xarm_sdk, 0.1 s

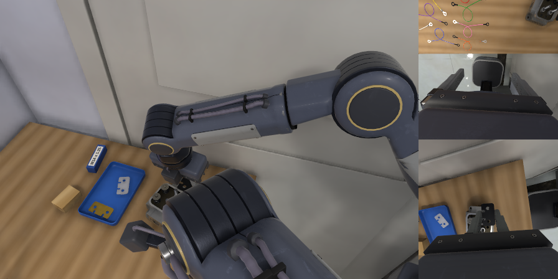R 614 -230 913, -2 -24 -97, -100 7 0, 29. L 445 23 1066, 0 0 -100, 0 -100 0, 110. Camera 410 126 1512, 25 -61 -75, -93 -38 -1
right.set_servo_cartesian([614.0, -230.3, 912.5, 179.8, -13.8, -93.9])
right.set_gripper_position(224)
left.set_servo_cartesian([445.5, 22.9, 1065.9, -179.9, 0.1, 0.0])
left.set_gripper_position(850)

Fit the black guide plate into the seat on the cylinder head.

right.set_servo_cartesian([633.9, -197.7, 919.6, 180.3, -13.8, -100.5])
right.set_gripper_position(165)
left.set_servo_cartesian([445.4, 23.2, 1065.9, -180.0, 0.1, 0.1])
